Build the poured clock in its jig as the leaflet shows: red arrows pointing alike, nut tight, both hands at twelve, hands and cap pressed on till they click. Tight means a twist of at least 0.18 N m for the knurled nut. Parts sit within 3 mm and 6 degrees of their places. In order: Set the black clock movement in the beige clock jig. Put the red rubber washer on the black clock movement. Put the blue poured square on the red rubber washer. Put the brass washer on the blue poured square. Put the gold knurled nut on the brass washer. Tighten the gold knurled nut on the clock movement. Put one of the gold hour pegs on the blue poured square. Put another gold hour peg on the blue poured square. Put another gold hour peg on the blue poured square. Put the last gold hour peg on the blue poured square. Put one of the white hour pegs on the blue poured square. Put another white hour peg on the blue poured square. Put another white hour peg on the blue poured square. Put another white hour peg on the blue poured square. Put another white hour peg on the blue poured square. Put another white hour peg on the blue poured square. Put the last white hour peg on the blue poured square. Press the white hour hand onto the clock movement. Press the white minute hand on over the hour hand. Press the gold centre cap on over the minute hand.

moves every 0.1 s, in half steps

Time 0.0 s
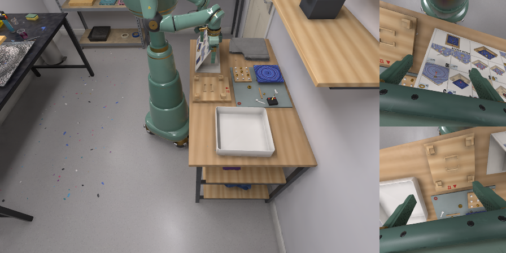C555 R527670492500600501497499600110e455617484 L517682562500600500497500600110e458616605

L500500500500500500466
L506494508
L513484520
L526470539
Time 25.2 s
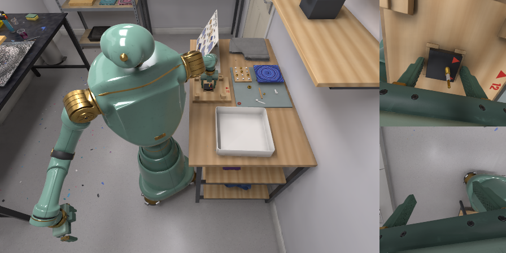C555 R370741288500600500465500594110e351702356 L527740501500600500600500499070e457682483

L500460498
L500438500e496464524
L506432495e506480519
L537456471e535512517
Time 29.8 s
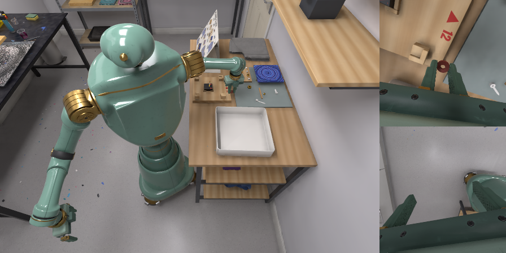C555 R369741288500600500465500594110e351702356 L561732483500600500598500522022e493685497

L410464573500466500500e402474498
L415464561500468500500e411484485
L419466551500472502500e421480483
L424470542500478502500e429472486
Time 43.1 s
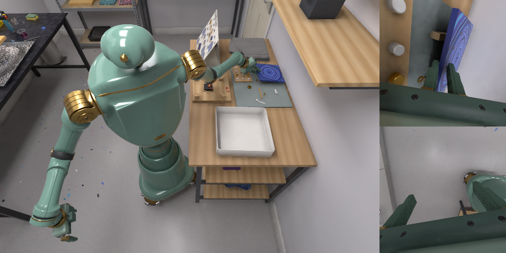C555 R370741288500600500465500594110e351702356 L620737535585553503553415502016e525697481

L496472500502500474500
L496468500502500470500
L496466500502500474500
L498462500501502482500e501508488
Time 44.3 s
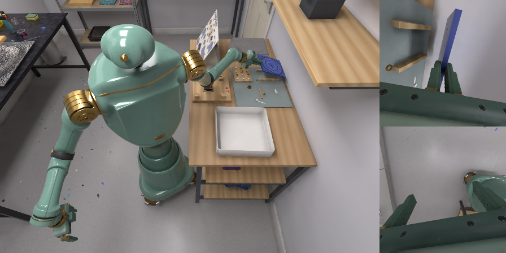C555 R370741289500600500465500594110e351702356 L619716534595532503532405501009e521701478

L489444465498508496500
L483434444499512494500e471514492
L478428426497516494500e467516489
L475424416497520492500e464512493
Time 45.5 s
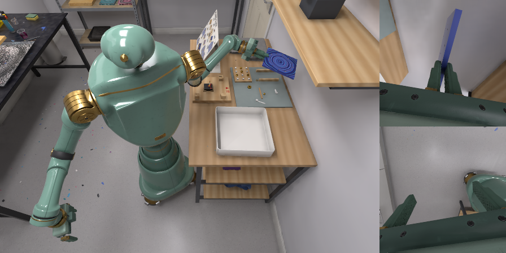C555 R370741288500600500465500594110e351702356 L605670488591519463519402496009e503702481

L478432428497518494500e498484520
L481440438497514494500e503486516
L484452454496510496500e505488512
L489464467
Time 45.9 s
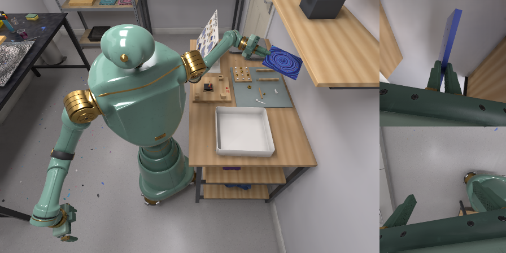C555 R370741288500600500465500594110e351702356 L601658475587516453516401497009e503699486

L494478481498504498500
hold
hold
hold
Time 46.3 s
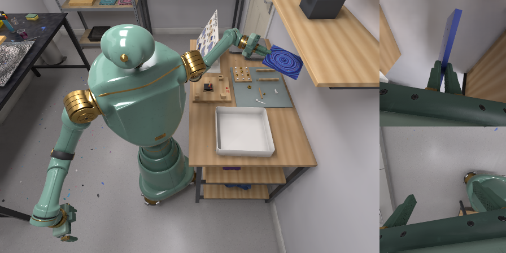C555 R370741288500600500465500594110e351702356 L600655472586515452516401497009e503698487

hold
B497501503
B492503510
B487506519
B481508527
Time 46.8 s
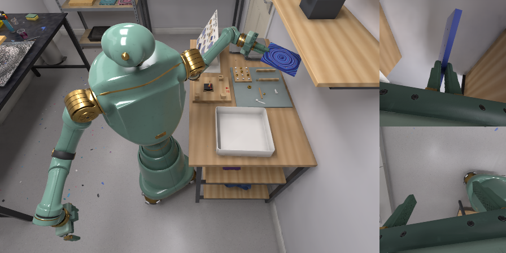C555 R372741289500600500464500593110e352702357 L599655477587515454516401497009e501698492

B475510534
B469512542
B464514548
B459515555
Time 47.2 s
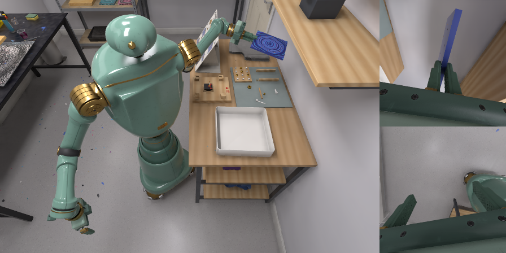C555 R386741296500600500452500588110e357702360 L587655511592515465516401499009e489698512

B455517560
B451518564
B448519569
B446519573
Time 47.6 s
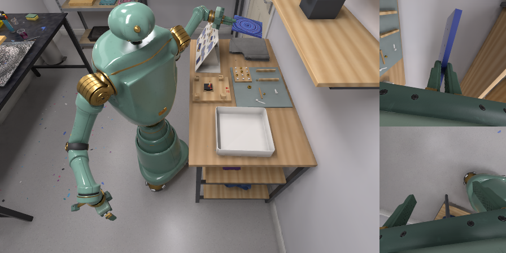C555 R405741309500600500436500577110e365702367 L562655559597515483516401502009e466698540

B444520575
B443520576
B443520576
B443520575
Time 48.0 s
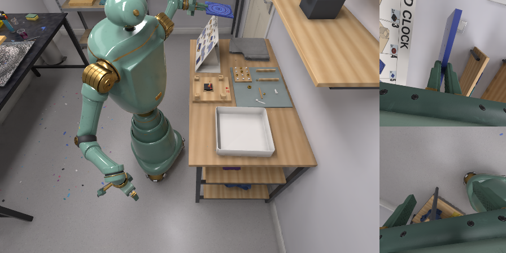C555 R424741329500600500421500561110e372702376 L521656608599515505515401506009e431698568

B444520574
B444520574
B447519570
B451518566
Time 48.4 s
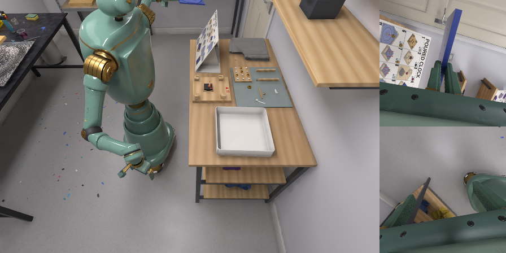C555 R437740352500600500410500543110e377702386 L473656644595515526514401509009e394698586

B455517561
B459516555
B463514549
B467512543
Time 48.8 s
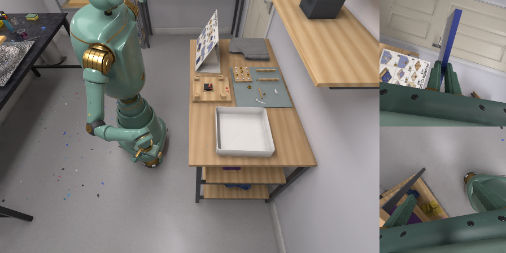C555 R445741371500600500404500527110e379702395 L431655665589515542512401511009e362698595

B474510535
B480508527
B486506519
B492504511
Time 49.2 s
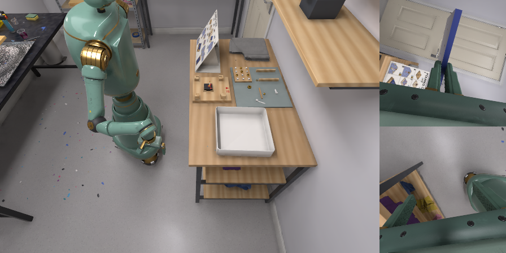C555 R447741381500600500402500519110e379702399 L408655673586515549511401512009e346698597

hold
hold
hold
hold
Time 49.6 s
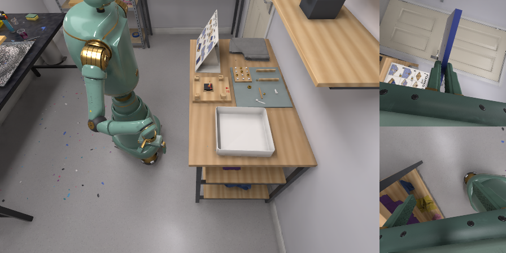C555 R447741382500600500402500518110e379702400 L406655673585515550511401512009e344698597

hold
hold
hold
L518496496
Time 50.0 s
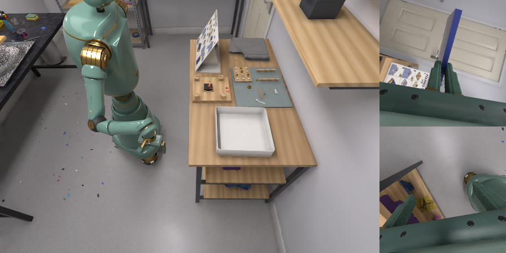C555 R447741382500600500402500518110e379702400 L406655674585515550511401512009e344698597

L541494493
L565490488501502497500
L583488484501504497500
L595488481501506497500e540506536
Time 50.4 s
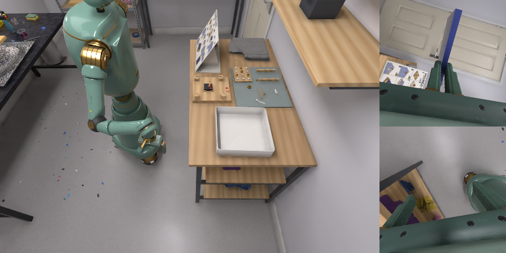C555 R447741382500600500402500518110e379702400 L419654672586515549511401512009e348698601

L605486478503506496500e550506540
L610486474503506496500e553504541
L608486470501506497500e555500540
L603488466501506497500e558500538
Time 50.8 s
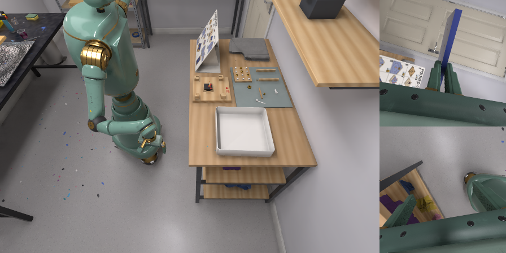C555 R447741382500600500402500518110e379702400 L442651667588514546510401511009e359699610

L602490462503506496500e560500533
L601492456503506496500e562500528
L600492450501508497500e564498527
L597492444501508497500e565498524
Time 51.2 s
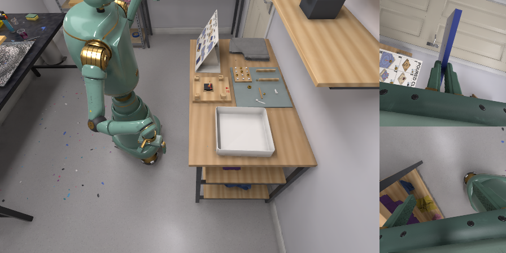C555 R447741382500600500402500518110e379702400 L463650658590513543509401510009e372699617

L595494439503508496500e566498517
L590496432503508496500e565500511
L584498426501508497500e567500505
L578498422501508497500e566500499
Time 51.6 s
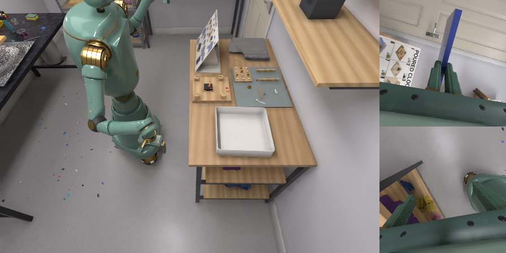C555 R447741382500600500402500518110e379702400 L481649646591511539509401508009e386699620

L575500417500508496500e568502494
L568502412500508496500e568506485
L564502407503508496500e568510476
L560502402503508496500e568510467
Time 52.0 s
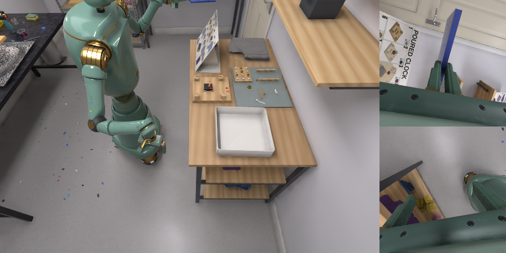C555 R447741382500600500402500518110e379702400 L498649626594509534507400507009e401700617

L554504401501510497500e565512460
L547504400501510497500
L542506398500510496500
L536506394500508496500
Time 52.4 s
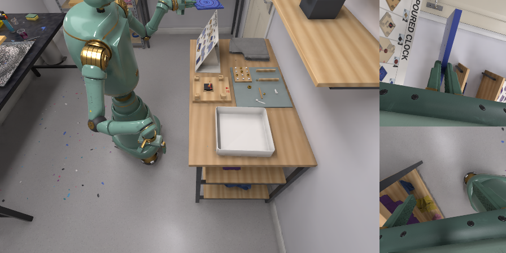C555 R447741382500600500402500518110e379702400 L509651605595508529506400506009e414703607

L532506391501508497500
L527508391501508497500
L521510392501510497500
L518510389503510496500
